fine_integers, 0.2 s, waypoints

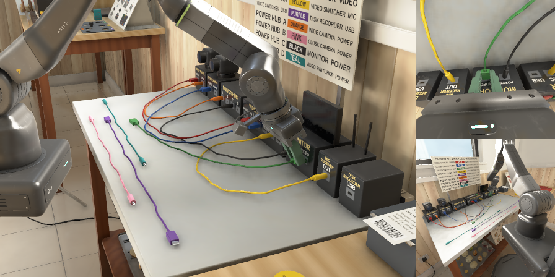R 735 -38 50, 42 17 -89, -37 93 0, 19. Camera 548 -1053 534, -1 92 -40, 100 1 0
73494,-3772,5041,-5114,26276,1208,1889

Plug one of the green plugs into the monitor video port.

73538,-3779,5034,-4911,26284,1224,2789
